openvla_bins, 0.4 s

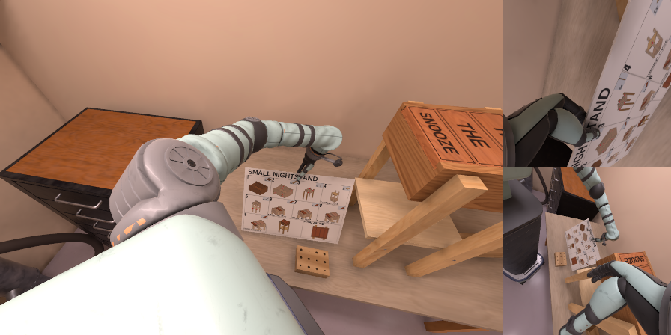R 436 111 209, 17 85 50, -40 -41 82, 81, tips 13 -10 104, 18 89 104, 3 89 105. L 182 41 774, -52 83 20, -14 15 -98, 0, tips 14 -31 105, 18 -45 106, 6 -44 105. Base. Head 56 49. Camera 1577, 0 -66 -75

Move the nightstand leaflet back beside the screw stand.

128 128 128 128 128 128 255 128 128 128 128 128 128 128 128 128 128 128 128 128 128 128 72 127 137 128 128 115 127 129 115 128 128 128 128 128 128
